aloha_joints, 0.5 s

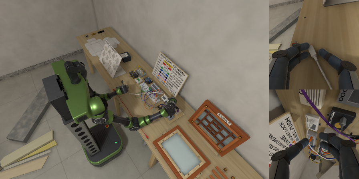R joints 21 36 86 55 -72 164, 735 -287 144, 30 58 -76, -89 -12 -44, 22, tips 0 -20 145, 12 18 146, -12 19 146. L joints -28 5 117 -49 -104 166, 436 209 20, -23 73 -64, 96 5 -29, 20, tips 0 18 145, 12 -19 146, -12 -19 147. Torso joints 488. Base. Camera 20 -798 1360, 33 52 -79, 85 -53 0
[-0.484, 0.081, 2.034, -0.849, -1.824, 2.901, 0.16, 0.000, 0.018, 0.145, 0.012, -0.019, 0.146, -0.012, -0.019, 0.147, 0.369, 0.633, 1.510, 0.952, -1.254, 2.859, 0.17, 0.000, -0.020, 0.145, 0.012, 0.018, 0.146, -0.012, 0.019, 0.146, 0.488, 0.000, 0.000, 0.000]

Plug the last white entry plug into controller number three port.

[-0.482, 0.080, 2.031, -0.839, -1.826, 2.901, 0.03, 0.000, 0.011, 0.145, 0.012, -0.009, 0.147, -0.012, -0.009, 0.147, 0.369, 0.634, 1.510, 0.952, -1.255, 2.861, 0.17, 0.000, -0.020, 0.145, 0.012, 0.018, 0.146, -0.012, 0.019, 0.146, 0.488, 0.000, 0.000, 0.000]
